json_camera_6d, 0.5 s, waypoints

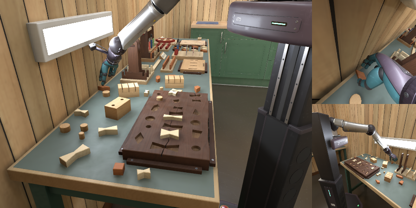R -266 -115 1113, -31 89 34, -25 -42 87, 40, tips 15 20 124, 24 75 125, 6 75 125, -10 40 66, -21 40 60. Base. Camera 429, -1 -90 -43
{"arm": {"position": [-0.266, -0.115, 1.113], "rotation": [-0.917, -0.183, -0.355, -0.252, -0.424, 0.870], "gripper": 0.040, "thumb": [0.015, 0.020, 0.124], "index": [0.024, 0.075, 0.125], "middle": [0.006, 0.075, 0.125], "ring": [-0.010, 0.040, 0.066], "little": [-0.021, 0.040, 0.060]}, "base": [0.000, 0.000, 0.000]}

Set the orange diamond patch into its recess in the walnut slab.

{"arm": {"position": [-0.265, -0.089, 1.126], "rotation": [-0.919, -0.186, -0.349, -0.245, -0.423, 0.872], "gripper": 0.029, "thumb": [0.015, 0.029, 0.123], "index": [0.024, 0.070, 0.125], "middle": [0.006, 0.069, 0.124], "ring": [-0.010, 0.040, 0.065], "little": [-0.021, 0.039, 0.060]}, "base": [0.000, 0.000, 0.000]}
